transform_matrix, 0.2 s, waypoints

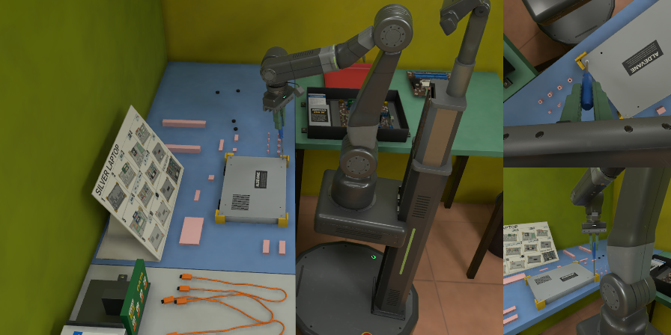R 329 -47 173, -11 5 -99, 36 93 0, 13. Base. Camera 95 1314 1151, 18 -74 -65, -97 -24 0
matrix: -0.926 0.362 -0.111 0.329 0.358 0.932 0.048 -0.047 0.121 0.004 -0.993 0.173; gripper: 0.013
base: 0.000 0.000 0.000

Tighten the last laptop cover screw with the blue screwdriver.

matrix: -0.665 0.739 -0.112 0.328 0.740 0.672 0.041 -0.047 0.105 -0.056 -0.993 0.172; gripper: 0.004
